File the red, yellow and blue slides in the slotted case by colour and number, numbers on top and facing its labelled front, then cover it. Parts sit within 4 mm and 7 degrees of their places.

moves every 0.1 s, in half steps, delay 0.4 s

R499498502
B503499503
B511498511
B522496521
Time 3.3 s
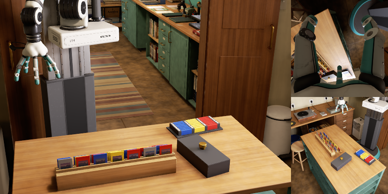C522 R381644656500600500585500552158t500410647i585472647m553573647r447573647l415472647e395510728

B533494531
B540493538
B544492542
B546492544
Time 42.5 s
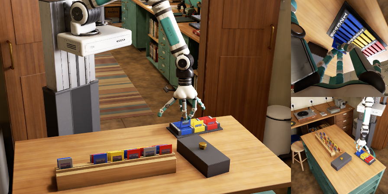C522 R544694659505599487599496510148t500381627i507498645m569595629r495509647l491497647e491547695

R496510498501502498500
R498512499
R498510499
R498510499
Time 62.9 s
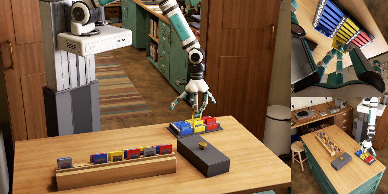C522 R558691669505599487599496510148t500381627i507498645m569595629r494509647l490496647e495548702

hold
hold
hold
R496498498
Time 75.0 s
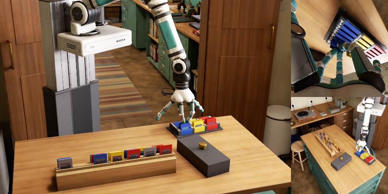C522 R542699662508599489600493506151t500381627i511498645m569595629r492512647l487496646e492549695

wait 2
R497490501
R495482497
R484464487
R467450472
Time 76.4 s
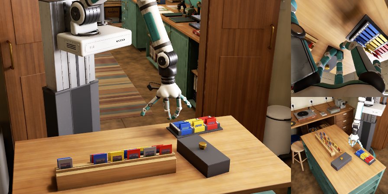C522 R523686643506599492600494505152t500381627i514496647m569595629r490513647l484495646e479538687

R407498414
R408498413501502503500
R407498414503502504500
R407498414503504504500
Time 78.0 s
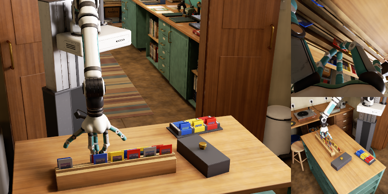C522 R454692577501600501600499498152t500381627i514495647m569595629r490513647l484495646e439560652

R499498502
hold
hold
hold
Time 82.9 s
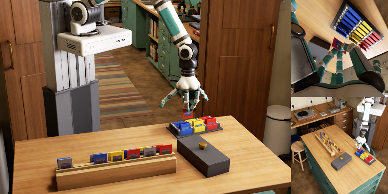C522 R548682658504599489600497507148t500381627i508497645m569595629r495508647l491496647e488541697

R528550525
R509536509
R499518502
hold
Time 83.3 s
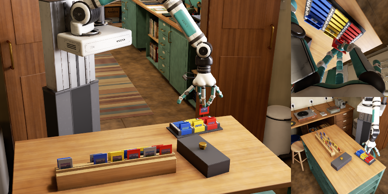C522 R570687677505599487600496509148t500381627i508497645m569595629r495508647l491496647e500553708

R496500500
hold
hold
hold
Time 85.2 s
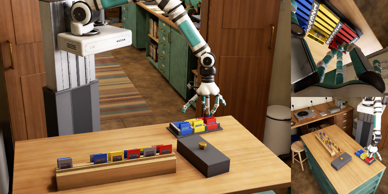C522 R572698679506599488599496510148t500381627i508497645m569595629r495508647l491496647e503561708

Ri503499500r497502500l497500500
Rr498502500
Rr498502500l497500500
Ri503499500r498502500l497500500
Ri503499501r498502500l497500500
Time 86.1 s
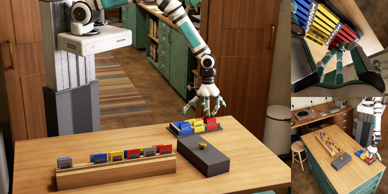C522 R572699679506599488599495510150t500381627i511496645m569595629r492511647l487496647e503561708

hold
hold
R496490500
R495480497
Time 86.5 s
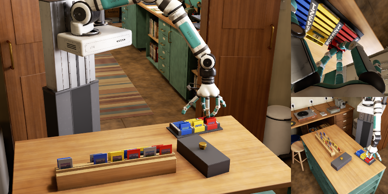C522 R572699679506599488599495510152t500381627i513495647m569595629r491513647l485495647e503561708

R482460486
R464442470502502501500
R439438444
R416450423504502502500
R406468416504504502500
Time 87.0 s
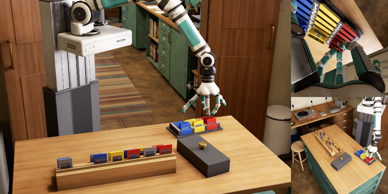C522 R572696678506599487599495510152t500381627i513496647m569595629r491513647l485495647e503559708

R406486416504504502500
R406496416504504502500
R405498414504504502500
R405498414
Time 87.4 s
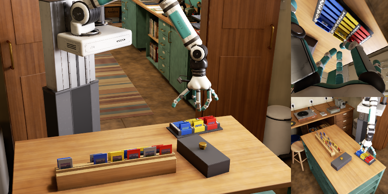C522 R555684662505599490600496508152t500381627i513496647m569595629r491513647l485495647e491545699

R404498415504502502500
R404498415504504502500
R405498414501504503500
R405498414501504503500
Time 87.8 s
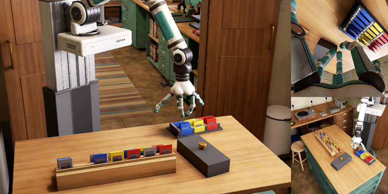C522 R537684645504600492600496506152t500381627i513496647m569595629r491513647l485495647e484542690

R405498414504504502500
R404498415504504502500
R406498416
R406498416502504501500
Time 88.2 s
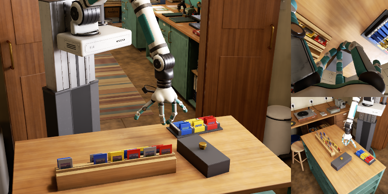C522 R514684623503600495600497503152t500381627i513496647m569595629r491513647l485495647e471542676

R407498414504504502500
R406500416503504504500
R409502418501504503500
R421512431501502503500
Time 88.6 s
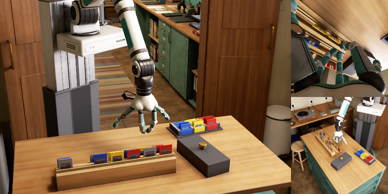C522 R496684606502600497600498501152t500381627i513496647m569595629r491513647l485495647e462544668

R438526446502502501500
R465540471
R487544491
R499532502
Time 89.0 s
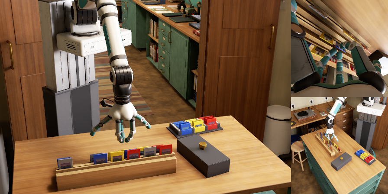C522 R474685586500600500600500498152t500381627i513496647m569595629r491513647l485495647e449553657

R501516503
R499504502
R499500502
hold
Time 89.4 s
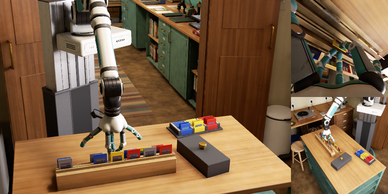C522 R469693582501600501600499498152t500381627i513496647m569595629r491513647l484495647e447561653

hold
hold
hold
R500498504
R502498505
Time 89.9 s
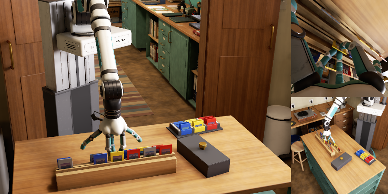C522 R469695581500600500600500497152t500381627i513496647m569595629r491513647l484495647e447562653

hold
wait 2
Ri497501500r502498500l503501500
hold
Ri496501499r502498500
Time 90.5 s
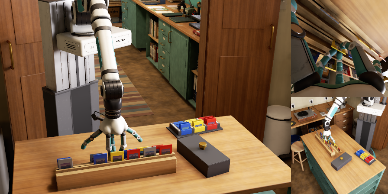C522 R470695582500600500600500497152t500381627i513496647m569595629r491513647l484495647e448562653

Ri495502498r502498500l503501500
Ri495502498r502497500l503501500
Ri495502498r502497499l503501499
Ri495502497r503496498l504502498
Ri494502496r503495497l505502498
Ri494502496
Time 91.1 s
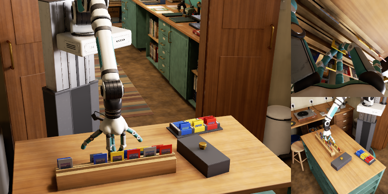C522 R470695582500600500600500497150t500381627i509497646m569595629r493510647l488496647e448562653

hold
Rl506502497
Rl506503497
R499496502i494501496
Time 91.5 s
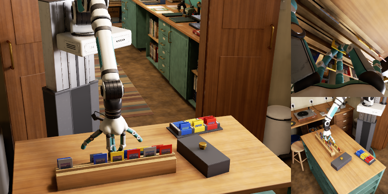C522 R470695582500600500600500497149t500381627i507498645m569595629r494509647l489496647e448562653

R499492502
R500484504
R504468506
R511454514
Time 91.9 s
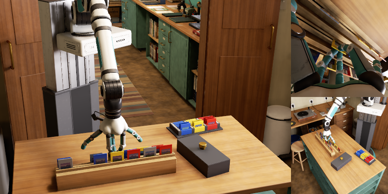C522 R469695582500600500600500497149t500381627i507498645m569595629r494509647l490496647e448562653

R535454538498498499500i495501498l506502497
R560464562
R578478580498498499500
R584492590496496498500i494502497l506503497
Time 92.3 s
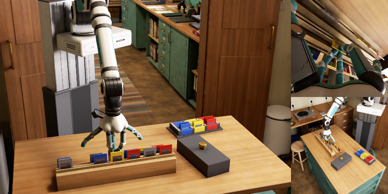C522 R470691582501600500600499497149t500381627i507498645m569595629r494509647l490497647e448559654

R585498593496496498500i494502496
R588498592496496498500l506504496
R588498592496496498500
R586498591496496498500
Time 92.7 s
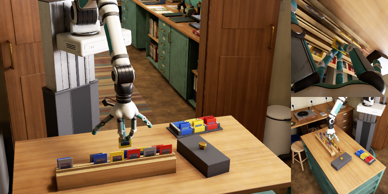C522 R482684594501600498600499499149t500381627i507498645m569595629r494509647l490496647e454548661

R586498591
R586498591496498498500
R586498591496496498500
R586498591497496496500
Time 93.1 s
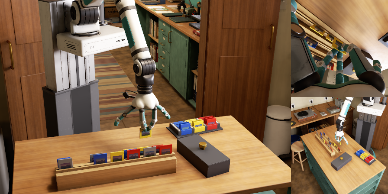C522 R501684615502600495600498502149t500381627i507498645m569595629r494509647l491497647e465542671

R586498591497496496500
R586498591496496498500
R587498589496496498500
R585502588498496499500
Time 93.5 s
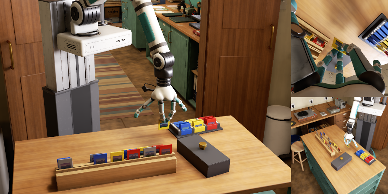C522 R523684638503600492600497505149t500381627i507498645m569595629r494509647l490497647e478539686

R578514585498496499500
R568524573
R545534548499498497500
R520538523
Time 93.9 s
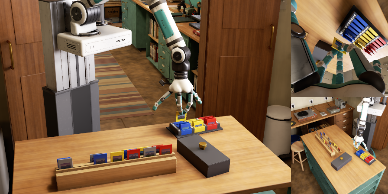C522 R541684656504599489600497507149t500381627i507498645m569595629r494509647l490497647e486540695

R504530509
R499514502
R498504499
hold
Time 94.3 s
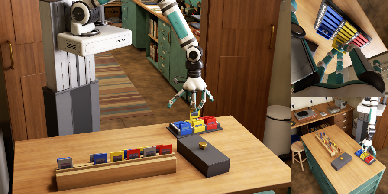C522 R556689671504599487600497509149t500381627i507498645m569595629r494510647l490497647e495547703

hold
R496498500
hold
hold
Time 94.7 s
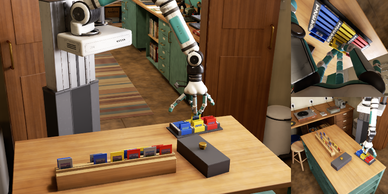C522 R557694672505599487599496509149t500381627i507498645m569595629r494509647l490497647e497550703

hold
hold
hold
R496498498
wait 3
R496502498
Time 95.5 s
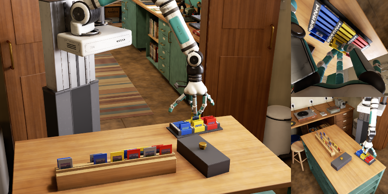C522 R556694672505599488599496510149t500381627i507498645m569595629r494509647l490497647e497550703

R497508496
R499512497
R498512499
R498512499
R498512499
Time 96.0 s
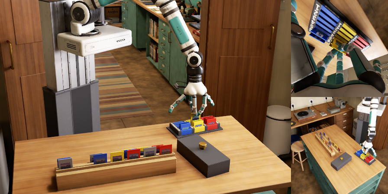C522 R556695672505599488599496509149t500381627i507498645m569595629r494509647l490497647e497550703

R497506501
R497500501
hold
hold
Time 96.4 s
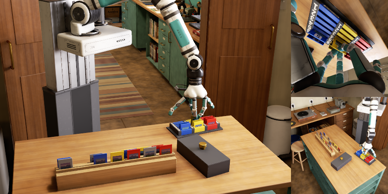C522 R557699671505599488599496510149t500381627i507498645m569595629r494509647l490497647e498554702

Ri503499500r498502500l497499500
hold
Rr498502500
Ri503499500r498502500l497499500
hold
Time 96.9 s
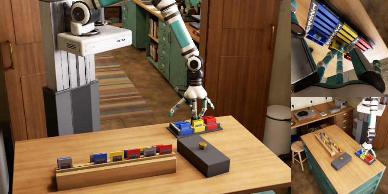C522 R557699672505599488599496510149t500381627i507498645m569595629r494510647l490497647e498554702

Ri504499502
Ri503499502r499501500l498499500
hold
hold
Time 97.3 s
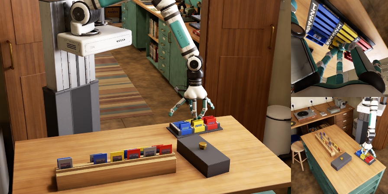C522 R557699672505599488599496510151t500381627i511497645m569595629r492512647l487496647e498554702

hold
R497494501
R496488500
R489478495
R476470486
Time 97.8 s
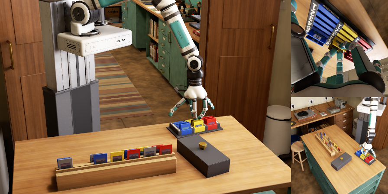C522 R557699672505599488599496510152t500381627i513496646m569595629r491513647l485495647e498554702

R446470466502502501500
R417474447
R402484437502502501500
R395492433504502502500
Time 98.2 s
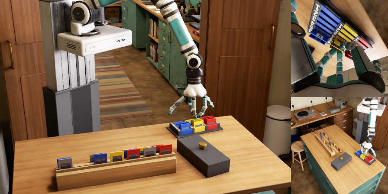C522 R555696671505599487599496510152t500381627i513496646m569595629r491513647l485495647e497552702

R393498432504504502500
R391498431
R391498431502502501500
R393498432504502502500
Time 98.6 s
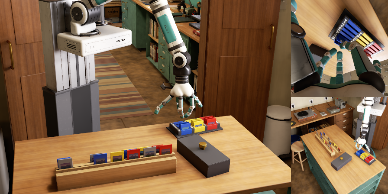C522 R534691657504599490600496508152t500381627i513496646m569595629r491513647l485495647e486542693

R393498432504504502500
R393498432
R391498431502502501500
R392498430504504502500
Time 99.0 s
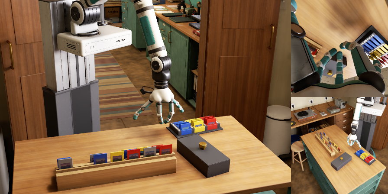C522 R514691643504600492600497506152t500381627i513496646m569595629r491513647l485495647e477540684

R394498430
R393498432501502503500
R392498434501502503500
R393500432502504501500
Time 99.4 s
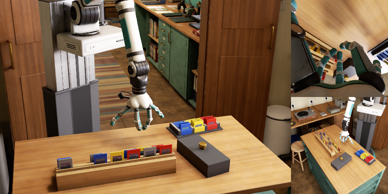C522 R488691625503600494600497503152t500381627i513496646m569595629r491513647l485495647e460539671

R395500433504504502500
R395498433
R395498433501502503500
R393498432501504503500
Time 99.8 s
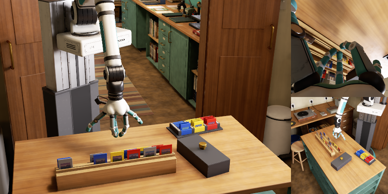C522 R467691612502600496600498502152t500381627i513496646m569595629r491513647l485495647e450541665

R394498435503504504500
R398500437
R415512446502502501500
R435526460
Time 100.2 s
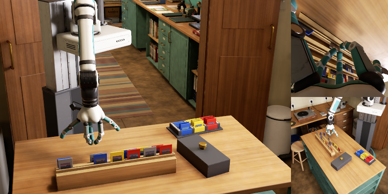C522 R441692594501600498600499499152t500381627i513496646m569595629r491513647l485495647e433547656

R463538479
R489540495
R500530500
R501516503
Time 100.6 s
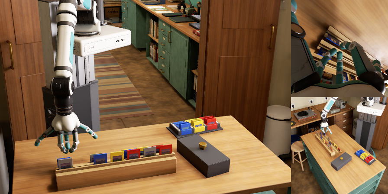C522 R423694583501600501600499498152t500381627i513496646m569595629r491513647l485495647e424555652

hold
hold
hold
hold
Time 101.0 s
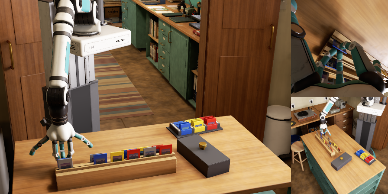C522 R420702580501600500600499498152t500381627i513496646m569595629r491513647l485495647e421563649

hold
R503498504
hold
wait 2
Ri497501500r501497500l503501500
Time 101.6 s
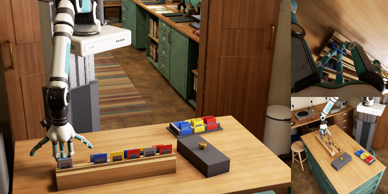C522 R420702581500600500600500498152t500381627i513496646m569595629r491513647l485495647e421564649

hold
Ri496501499
Ri495501498r502498500l503501500
Ri495501498r502498500l503501500
Ri495501498r502497499l503501499
Ri495501498r503496498l504502498
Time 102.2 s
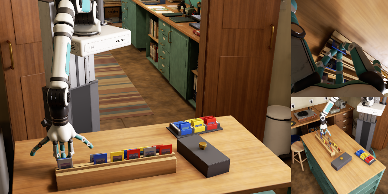C522 R420702581500600500600500498151t500381627i511497647m569595629r492511647l487496647e422563649

Ri495502497r503496498l505502498
Ri494502496r503496498
Rr503495498
Ri494502496r503494497
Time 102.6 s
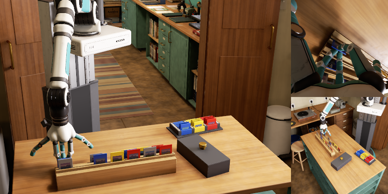C522 R420702581500600500600500498149t500381627i507498645m569595629r493509647l489496647e422563649

hold
R500496504r502494497
R501490503
R501482503
R505464507
R515444514
R543434531498498499500
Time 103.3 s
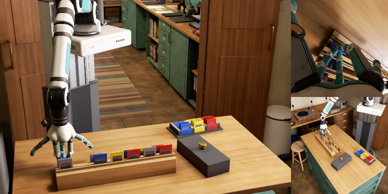C522 R420702581500600500600500498148t500381627i507498645m569595629r494509647l490496647e422563649

R571436550
R589452563498498499500
R597470569496498498500
R598486572496496498500
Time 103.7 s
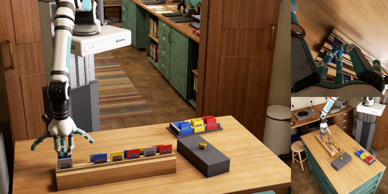C522 R422695582500600500600500498148t500381627i506498645m569595629r494508647l490496647e423557651

R599494570
R601498571498498499500
R599498570496498498500
R598500572497496496500
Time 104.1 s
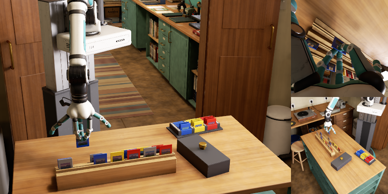C522 R440684595501600497600499499148t500381627i506498645m569595629r494508647l490496647e432542660

R599498570
R599498570498498499500
R600498569496496498500
R599500570
